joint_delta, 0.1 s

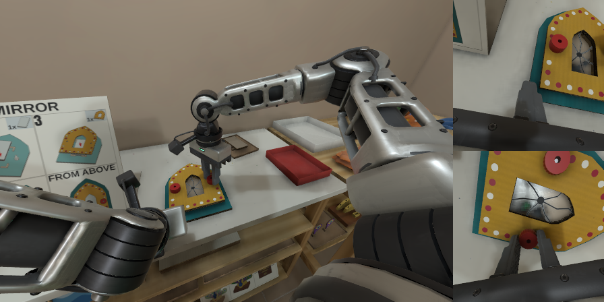R joints 124 49 -123 112 -72 77 132, 409 -218 44, 1 0 -100, 98 21 1, 27. L joints 127 -3 -120 125 -120 60 -56, 371 -62 23, 64 -21 -74, -31 -95 0, 0. Torso joints 227. Base. Head -37 32. Camera 112 -53 343, 68 -51 -53, -60 -80 0

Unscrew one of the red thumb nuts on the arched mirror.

R497501502500498501481474 L498499498498502497498500
